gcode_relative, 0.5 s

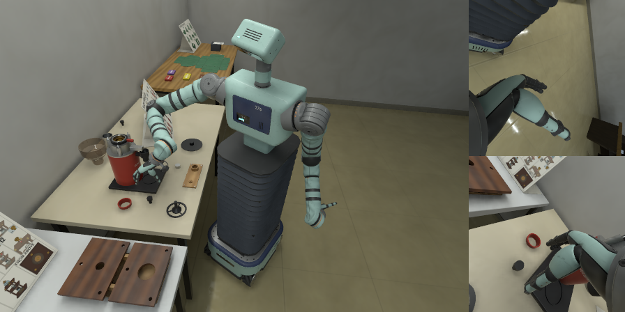R 458 -277 848, 0 1 -100, 68 -73 -1, 81, tips 13 -8 104, 18 86 105, 4 87 105. L -130 396 652, -89 45 7, 31 49 82, 81, tips 13 10 103, 18 -89 104, 3 -90 105. Base. Camera 894 466 1633, -65 -44 -62, -59 81 5

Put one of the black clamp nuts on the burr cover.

T1 G91 G1 X3.8 Y1.0 Z-18.6 A-0.3 B0.0 C-10.4 S80.1
